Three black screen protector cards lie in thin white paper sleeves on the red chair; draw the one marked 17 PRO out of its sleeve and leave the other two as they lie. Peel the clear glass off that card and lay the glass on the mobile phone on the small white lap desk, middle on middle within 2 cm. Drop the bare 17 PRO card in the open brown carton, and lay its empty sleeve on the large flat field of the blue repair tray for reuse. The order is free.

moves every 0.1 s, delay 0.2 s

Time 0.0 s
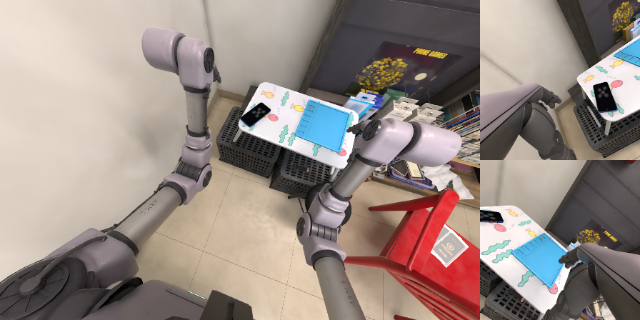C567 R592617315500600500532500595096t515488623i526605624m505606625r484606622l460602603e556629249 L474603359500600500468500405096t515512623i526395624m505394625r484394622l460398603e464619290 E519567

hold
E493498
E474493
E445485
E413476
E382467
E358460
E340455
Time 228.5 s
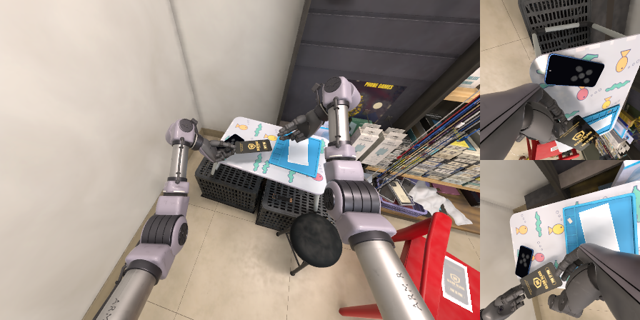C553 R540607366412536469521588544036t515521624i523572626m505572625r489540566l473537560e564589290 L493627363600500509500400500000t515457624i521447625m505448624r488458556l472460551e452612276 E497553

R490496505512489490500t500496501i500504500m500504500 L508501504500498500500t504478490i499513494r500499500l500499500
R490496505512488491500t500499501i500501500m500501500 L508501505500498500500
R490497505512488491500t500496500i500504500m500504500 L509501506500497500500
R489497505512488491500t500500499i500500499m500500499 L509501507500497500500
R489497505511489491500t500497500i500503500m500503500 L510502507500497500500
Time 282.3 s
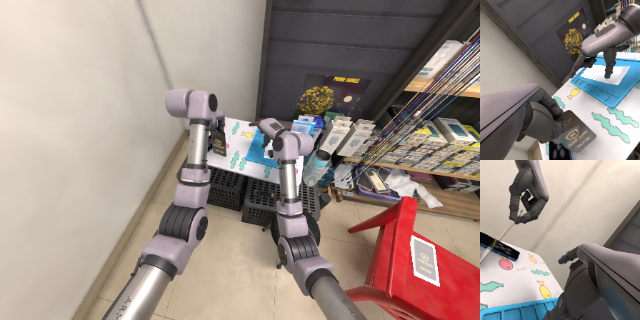C553 R520624379472585545456447573062t515495624i526602625m505543574r489540566l473538560e541629267 L478613370502600502450502414000t514456623i521446625m505447625r488457556l472460551e467601278 E497553

Rt500510489i499490497
Rt500510486i499490492
Rt500510491i499491488
Rt500510495i499491487
Rt500508499i499491492
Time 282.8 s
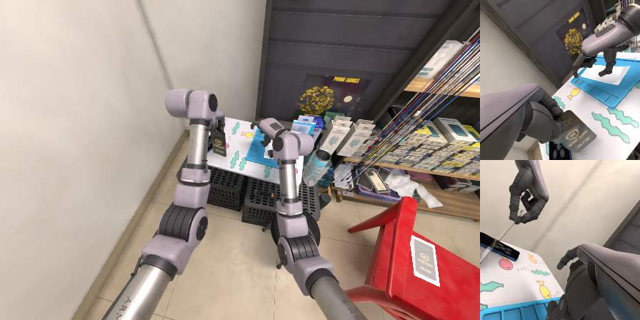C553 R520624379472585545456447573034t515515611i524583620m505543574r489540566l473538560e541629267 L478613370502600502450502414000t514456623i521446625m505447625r488457556l472460551e467601278 E497553

Ri499491497
Rt500501500i500500499l500500499
Rt501504499i500499499m500500498r500500498l500500498
Rt500498500i500497500m500500501r500500501l500500499
Rt500500501m500500501r500500501l500500501
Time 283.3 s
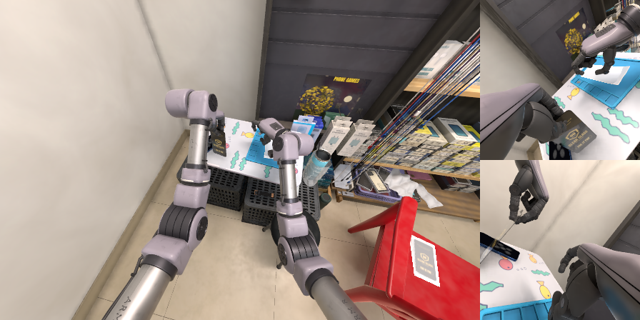C553 R520624379472585545456447573019t515524608i523574609m505543574r489540566l473538559e541629267 L478613370502600502450502414000t514456623i521446625m505447625r488457556l472460551e467601278 E497553

Rt500498500i500499500m500500501r500500501l500500501
Rt500503499i500497499m500500498r500500498l500500499
Rt500500499i500499500m500500499r500500499l500499500
Rt500500499i500498500l500499500
Rt500499500i500501500m500500501r500500501l500500501
Rt500500501i500500501
Ri500500501
hold
Ri500500499
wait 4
R500501498
hold
hold
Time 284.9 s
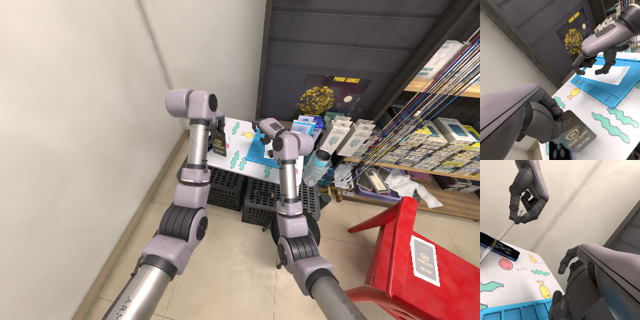C553 R520624379472585545456447573017t515524609i523569609m505543574r489540566l473537560e541629267 L478613370502600502450502414000t514456623i521446625m505447625r488457556l472460551e467601278 E497553

hold
L499502499
L499501499
L499500499
L499499500t502473486m500515491
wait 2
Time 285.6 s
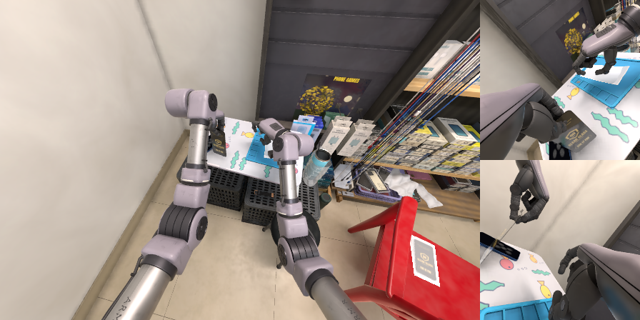C553 R520624379472585545456447573017t515524609i523569609m505543574r489540566l473537560e541629267 L477613370501600501450502414000t514456623i521446625m505447625r488457556l472460551e467601278 E497553

hold
Lt501486494i499508497m500508496
Lt501500500i500501500m500501500
Lt500501500i500499500m500499500
hold
Lt499500499i500499499m500499499
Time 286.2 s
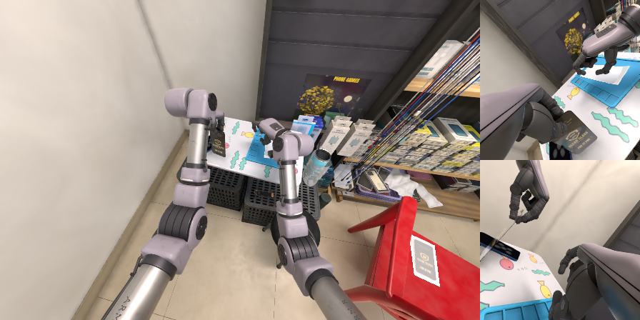C553 R520624379472585545456447573017t515524609i523569609m505543574r489540566l473537560e541629267 L477613370501600501450502414000t514458624i521444626m505445625r488457556l472460551e467601278 E497553

hold
Li500499500m500499500
hold
hold
hold
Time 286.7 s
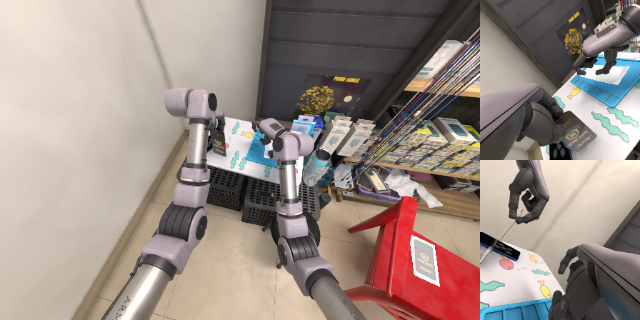C553 R520624379472585545456447573017t515524609i523569609m505543574r489540566l473537560e541629267 L477613370501600502450502414000t514458623i521442625m505444625r488457556l472460551e467601278 E497553

L500497500
L499494501
L498490502
L498488503
L498488503
L499491502
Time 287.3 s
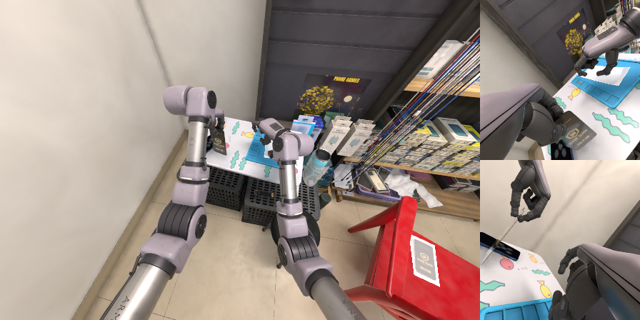C553 R520624379472585545456447573017t515524609i523569609m505543574r489540566l473537560e541629267 L477610371501600502450502414000t513458623i521442625m505443625r488457556l472460551e466598279 E497553

hold
hold
hold
hold
hold
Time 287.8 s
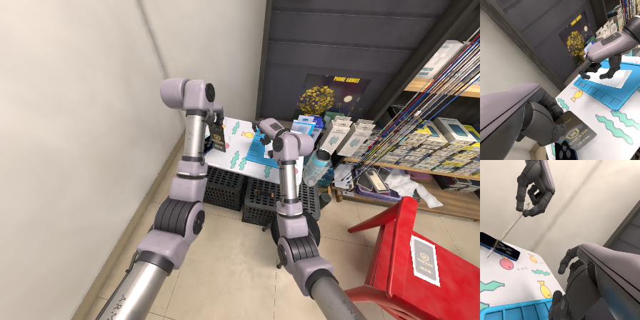C553 R520624379472585545456447573017t515524609i523569609m505543574r489540566l473537560e541629267 L477607371501600501450502414000t513458623i521442625m505443625r488457556l472460551e466596280 E497553

hold
L500504500
L500508500
L500510500
L500509500
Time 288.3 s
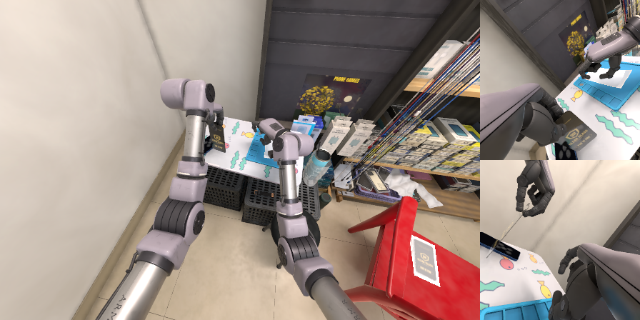C553 R520624379472585545456447573017t515524609i523569609m505543574r489540566l473537560e541629267 L477609371501600501450502414000t513458623i521442625m505443625r488457556l472460551e466597280 E497553

L500507500
L500505500
hold
L500501500
hold
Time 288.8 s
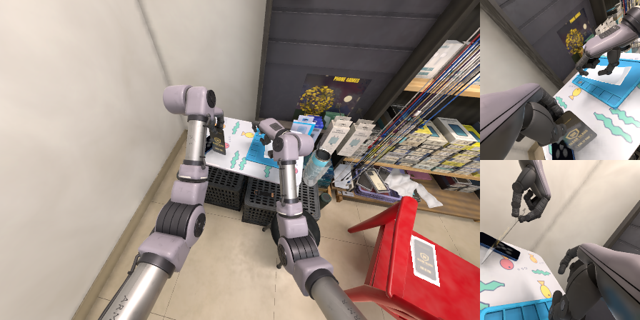C553 R520624379472585545456447573017t515524609i523569609m505543574r489540566l473537560e541629267 L477612371501600501450502414000t513458623i521442625m505443625r488457556l472460551e466599279 E497553

hold
hold
Lt500502501i500498500m500498500
hold
Lt500503500i500499500m500499500r500501501l500500501
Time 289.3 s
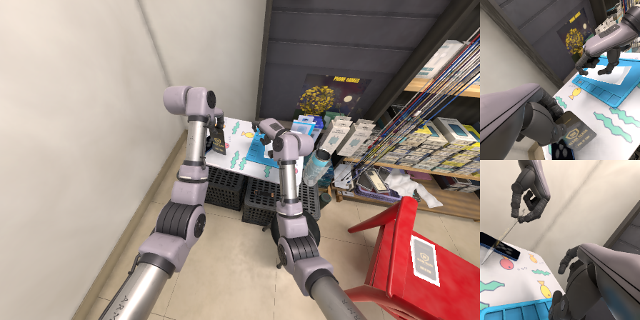C553 R520624379472585545456447573017t515524609i523569609m505543574r489540566l473537560e541629267 L477612371501600502450502414001t513458623i521442625m505443625r488457556l472460551e466599279 E497553

Lt501503500r500502505l500501504
Lt501504501r500503506l500501504
Lm500499500r500502506l500501504
Lt501502501r500501505l500501504
L500499500t501501500
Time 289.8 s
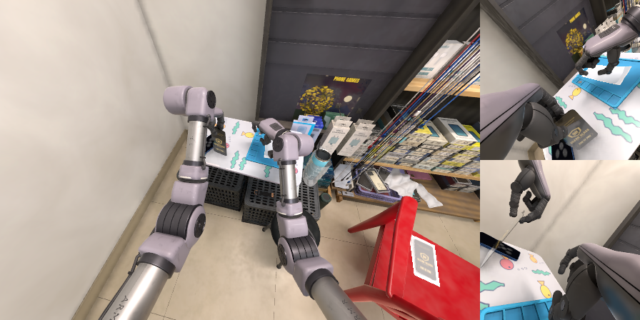C553 R520624379472585545456447573017t515524609i523569609m505543574r489540566l473537560e541629267 L477612371501600502450502414007t514463624i522441625m505442625r489460561l473461555e466599279 E497553

L499497501r500500502l500501503
L499493501r500500501
L498490502
L498490502
L498492502
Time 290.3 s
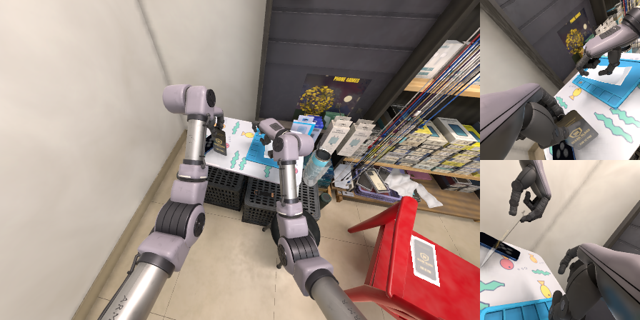C553 R520624379472585545456447573017t515524609i523569609m505543574r489540566l473537560e541629267 L476609372501600502450502414009t515465624i522441625m505441625r489460566l473462560e465597280 E497553

L499495501
hold
R500500500
hold
hold
L501499499
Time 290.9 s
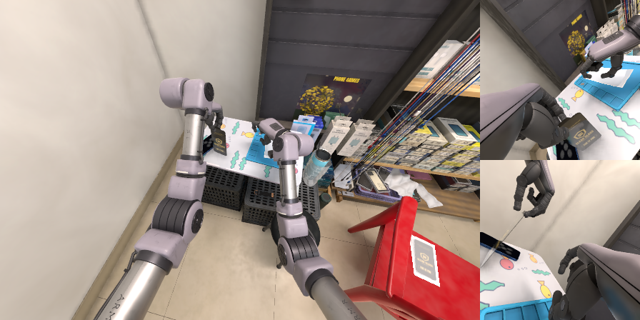C553 R520624379472585545456447573017t515524609i523569609m505543574r489540566l473537560e541629267 L476607372501600502450502414009t515465624i522441625m505441625r489460566l473462560e465595281 E497553

L502499499
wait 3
Lt500499500i500502500m500501500
Lt500495500i500505500m500504500
Li500505500m500504500
Lt500495500i499506500m500505500
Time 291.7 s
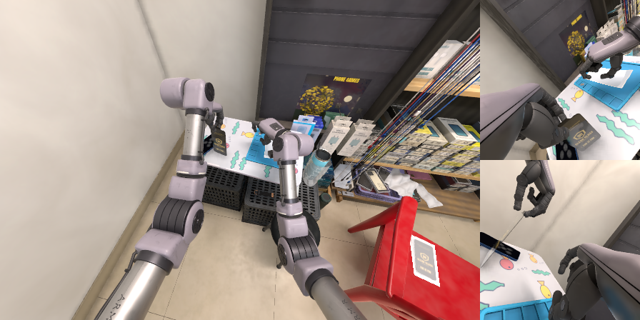C553 R520624379472585545456447573017t515524609i523569609m505543574r489540566l473537560e541629267 L476607372501600502450502414008t515464624i521442625m505442625r489460566l473462560e465595280 E497553

Lt500496500m500505500
Lt500499500i500502499m500501500
Lt501488495i499507497m500504497r500500499l500500499
Lt503476489i499512494m500509494r500500497l500500497
Lt504469484i499516493m500513492
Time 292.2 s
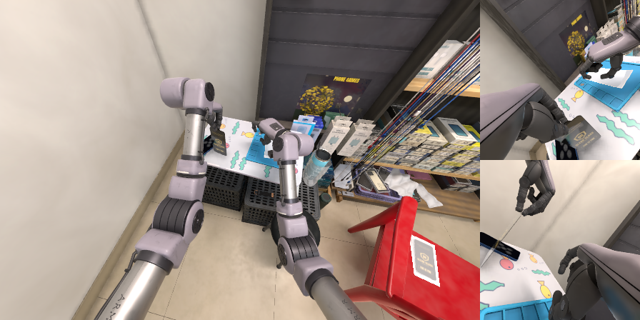C553 R520624379472585545456447573017t515524609i523569609m505543574r489540566l473537560e541629267 L476607372501600502450502414000t515460625i521447626m505447625r489460566l473462560e465595280 E497553

Lt504471485i499516492r500500497l500500498
Li499517492m500513493r500500497l500500498
Ll500500498
Lr500500497l500500498
Rt505503501i500504503m500500502
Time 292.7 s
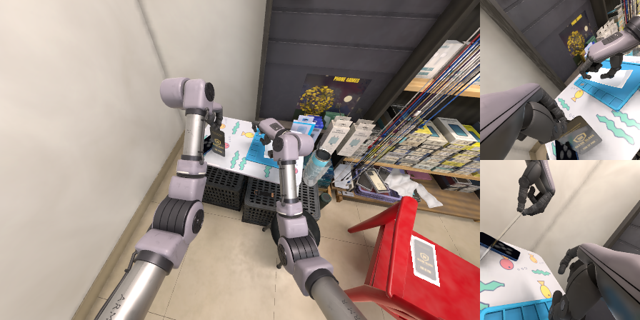C553 R520624379472585545456447573017t515524609i523569609m505543574r489540566l473537560e541629267 L476607372501600502450502414000t514457623i521448625m505448624r489460561l473462555e465595280 E497553

Rt527516502i502519509m500501517r500499508l500500502 Lt505472485r500499497l500499498
Rt544536495i504545506m500533547r500511537l500500515
Rt542552480i506560490m500586540r496555553l495526541
Rt518558467i505546483m500603505r492598524l486570533 Lr500499499l500499498
Rt493546470m500573479r492586495l483582504
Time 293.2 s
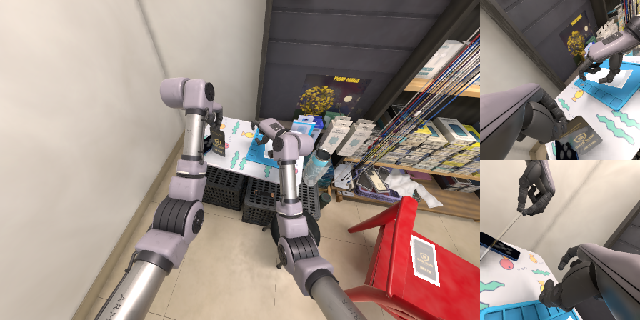C553 R520624379472585545456447573018t554548609i526604619m505560613r489543593l473536571e541629267 L476607372501600502450502414000t515457623i521448625m505448624r488459557l473461553e465595280 E497553

Rt490522485i501509492m500521488l490548489
Rt493506497i500503497m500501499l497513492 Lr500499499l500499499
Rt497495507i499495505m500468518r501494504l500501500
Rt491488514i498482515m500417509r505444518l505476512
Rt483483515i497477517m500400467r508404491l514434502
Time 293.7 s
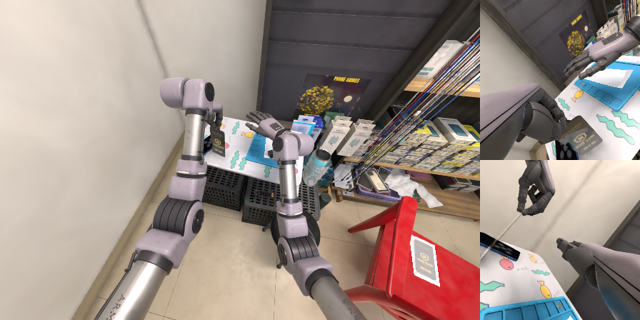C553 R520624379472585545456447573027t559600577i530639601m505645610r480640603l457615592e541629267 L476607372501600502450502414000t515457623i521448625m505448624r488458556l472460551e465595280 E497553

Rt477484510m500433440r507415450l515426472 Li499516492
Rt484488507m500479451r502459440l509454453 Lt505473485i499515492
Rt492494502i499493504l502486466 Li499516492
Rt497498501m500500494r500501490l500499487 Lt505474485i499515492
Rr500501497l500500495 Lt505473486i499517493
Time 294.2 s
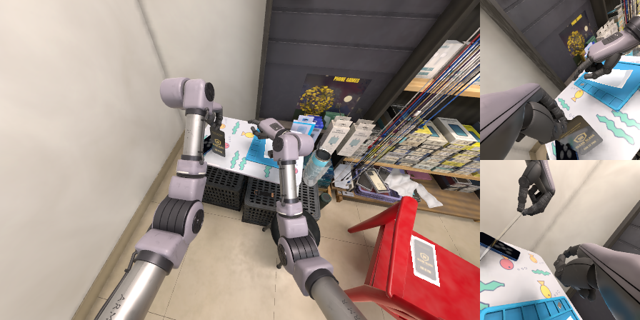C553 R520624379472585545456447573000t534579595i527614620m505540566r489537561l473536561e541629267 L476607372501600502450502414000t515457623i521447625m505448624r488457556l472460551e465595280 E497553

Rt499500499l500500496 Lt505474486i499516493
Rl500500497 L500498500t505473486i499517492m500512493
L500491499
L498486498501500499500
L495488494506500496500
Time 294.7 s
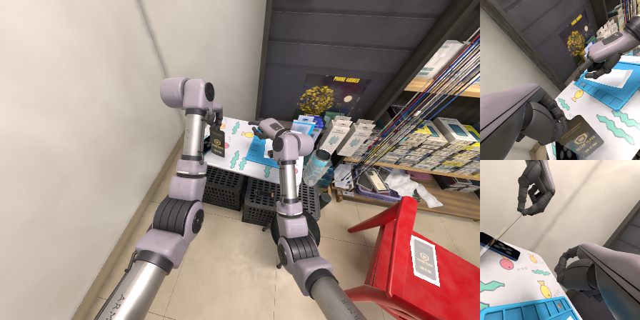C553 R520625379472585545456447573000t533578594i526610622m505540564r489538558l473536555e541629267 L476606372501600501450502414000t515457623i521448625m505448624r488457556l472460551e465595281 E497553

L492494489510501493500
L490499484511501492500
L489500483511501492500
L489502485512501492500
L490502487512502492500
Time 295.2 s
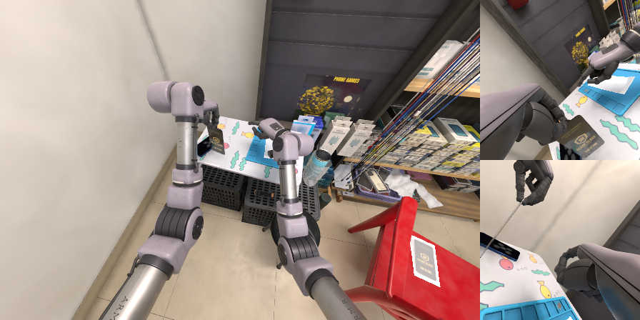C553 R520624379472585545456447573000t533578594i526610622m505540564r489538558l473536555e541629267 L473602367511598515450518415000t515457623i521448625m505448624r488457556l472460551e463608276 E497553

L490503486512502491500
L490504485511501491500
L490507486511501491500
L490508487511501491500
L490509488512502492500
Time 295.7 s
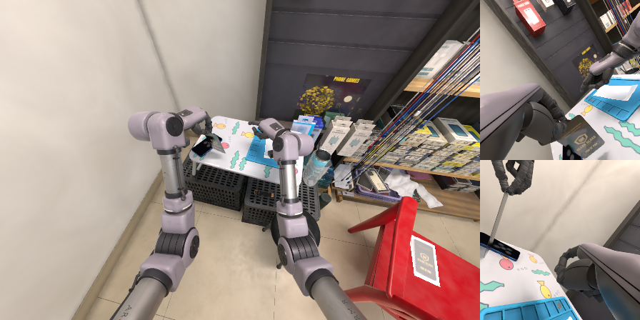C553 R520624379472585545456447573000t533578594i526610622m505540564r489538558l473536555e541629267 L469603361525590535453543423000t515457623i521448625m505448624r488457556l472460551e457624267 E497553

L491509488512502492500
L491511488511501492500
L492512489511501491500
L492514489512501491500
L492516490512502491500
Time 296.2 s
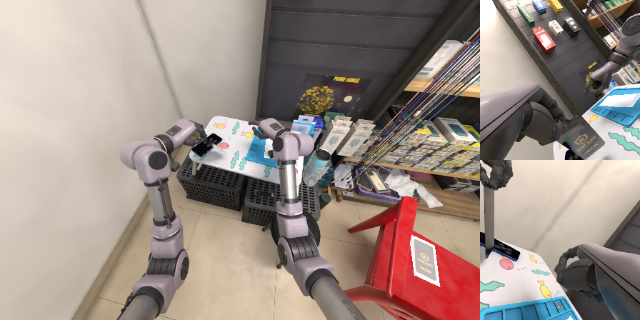C553 R520624379472585545456447573000t533578594i526610622m505540564r489538558l473536555e541629267 L464607355537577552459564435000t515457623i521448625m505448624r488457556l472460551e448638254 E497553

L492516490512502491500
L493517491512501491500
L493518492512501491500
L494519493512501492500
L494521494512501492500
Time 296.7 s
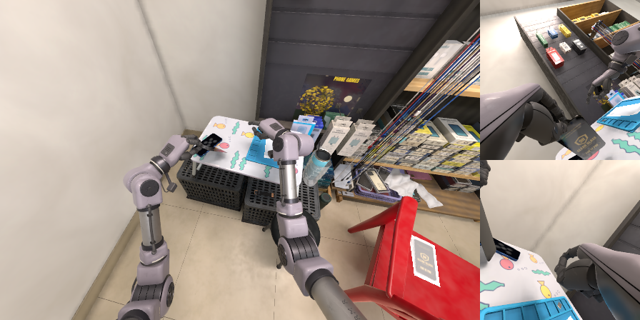C553 R520624379472585545456447573000t533578594i526610622m505540564r489538558l473536555e541629267 L461614350549558565468582452000t515457623i521448625m505448624r488457556l472460551e438647238 E497553

L495521494512502491500
L496522495512502491500t505473487i499518492
R496501500499498499500 L496523496512501492500
R487504499497493496500 L497524497512501491500
R478506498495489494500 L497523498512502491500
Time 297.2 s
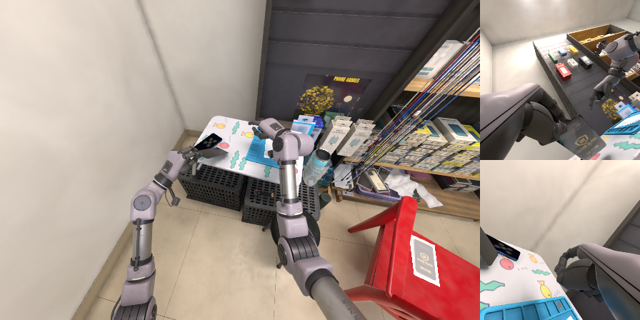C553 R520625379472585545456447573000t533578594i526610622m505540564r489538558l473536555e541629268 L459624348557535574480594471000t515457623i521448625m505448624r488457556l472460551e427650227 E497553

R473506497494487493500 L497522499512502492500
R472506496494486493500 L497521501512502492500
R473505494495485493500 L498523501512502491500
R475505492495485493500 L499521500511501492500
R476505491495485493500 L500519500507501495500
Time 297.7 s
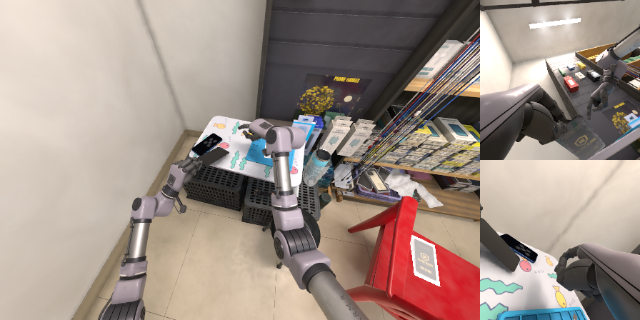C553 R508628376474591531436460566000t533578594i526610622m505540564r489538558l473536555e536621273 L457636347562510578494599492000t515457623i521448625m505448624r488457556l472460551e424648231 E497553

R475505490496485494500 L501514500
R475505488496485495500 L500507500
R476505487496484495500
R477505486496483495500
R479504486497484495500
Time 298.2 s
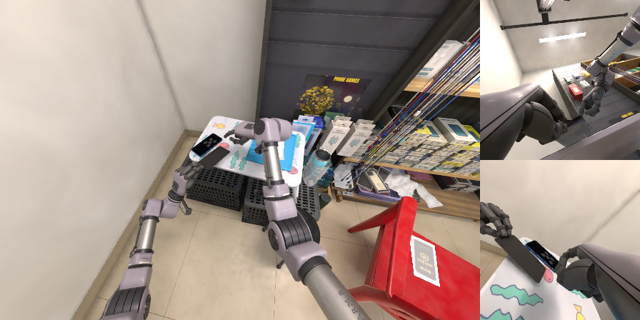C553 R495631371478596518417472548000t533578594i526610622m505540564r489538558l473536555e532613276 L457642347563500578500600500000t515457623i521448625m505448624r488457556l472460551e425646235 E497553

R480504485497484496500
R480505483497484496500
R481504483497484496500
R483504482497484496500
R483503482497483497500
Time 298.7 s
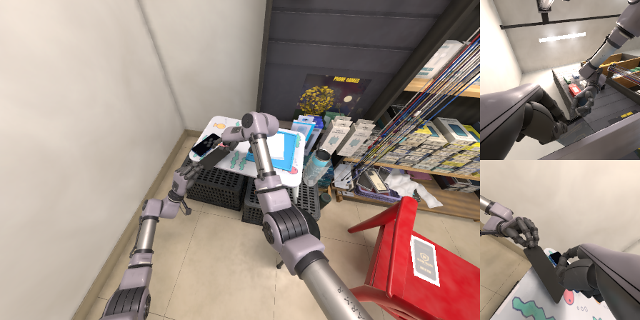C553 R484634361483598506404482521000t533578594i526610622m505540564r489538558l473536555e527606279 L457642347563500577500600500000t515457623i521448625m505448624r488457556l472460551e425646235 E497553

R485503484498485498500
R492501491499491499500
hold
Lt504472486i499518491m500511494
hold
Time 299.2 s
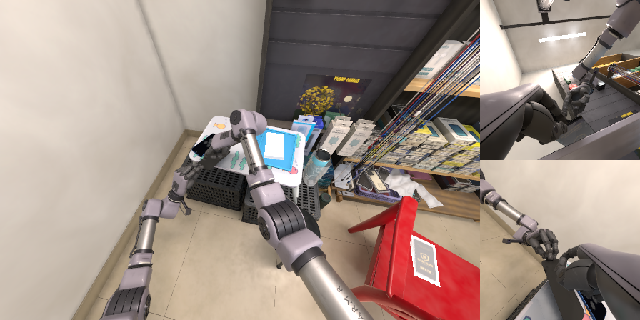C553 R478635355486599500401486502000t533578594i526610622m505540564r489538558l473536555e525601280 L457642347563500577500600500000t515457623i521448625m505448624r488457556l472460551e425646235 E497553

R500500500
hold
hold
R499504499
R499510499
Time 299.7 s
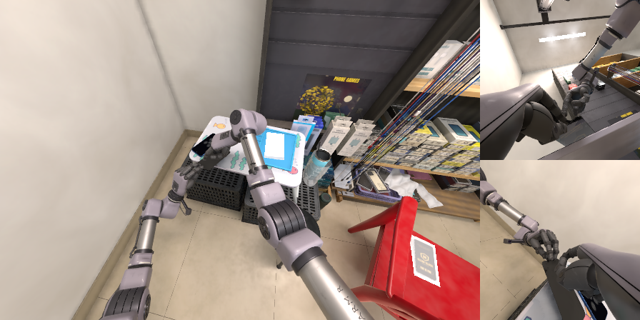C553 R479635355486599500401486502000t533578594i526610622m505540564r489538558l473536555e525601280 L457642347563500577500600500000t515458623i521448625m505448624r488457556l472460551e425646235 E497553

R499514498
R499513499
R499509499
hold
R500501500
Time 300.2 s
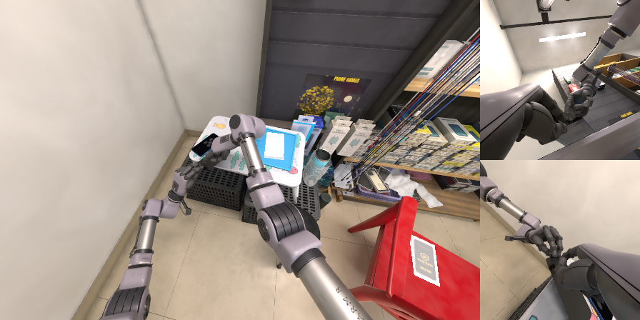C553 R478640354486599500401486502000t533578594i526610622m505540564r489538558l473536555e525603279 L457642347563500577500600500000t515458623i521448625m505448624r488457556l472460551e425646235 E497553

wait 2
R500501500
R500502500
R500504500
R500504500
R500504500
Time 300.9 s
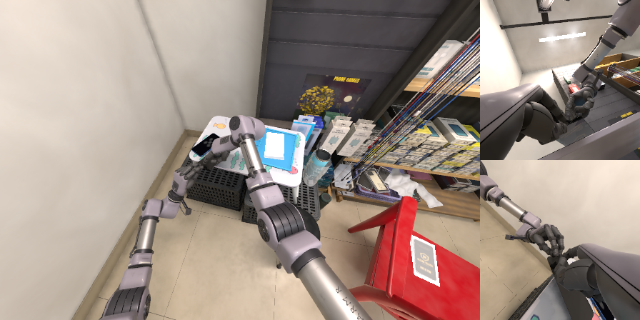C553 R478641354486599500401486502000t533578594i526610622m505540564r489538558l473536555e525603279 L457642347563500577500600500000t515458623i521448625m505448624r488457556l472460551e425646235 E497553

R500503500
R500503500
R500504500
R500504500
R500504500
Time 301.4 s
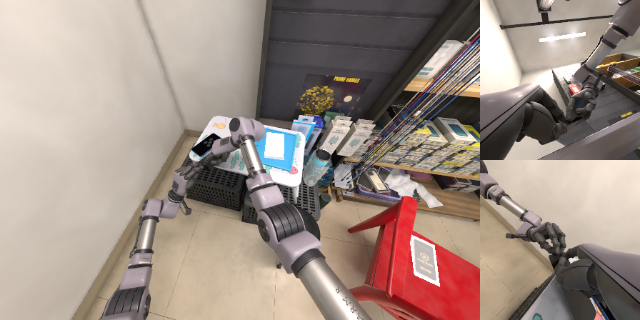C553 R478643354486599500401486502000t533578594i526611622m505540564r489538558l473536555e525603279 L457642347563500577500600500000t515458623i521448625m505448624r488457556l472460551e425646235 E497553

R500499500i500499500
hold
R500499500
hold
Ri500499500
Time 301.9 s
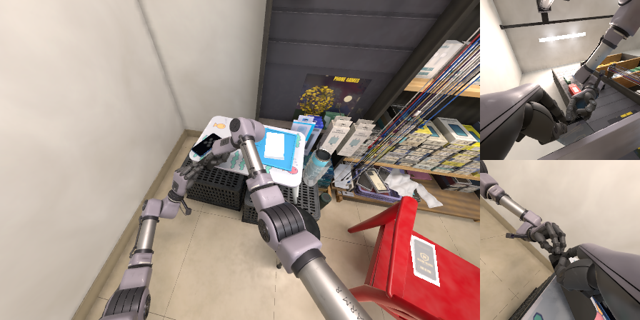C553 R478643355485599500401485502000t533578594i527611621m505540564r489538558l473536555e525603279 L457642347563500577500600500000t514458624i521448625m505448624r488457556l472460551e425646235 E497553

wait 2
R500501500
L500499500
R500502500
Ri500498500 L500499500t506472485
L500499500
hold
Ri500499501
hold
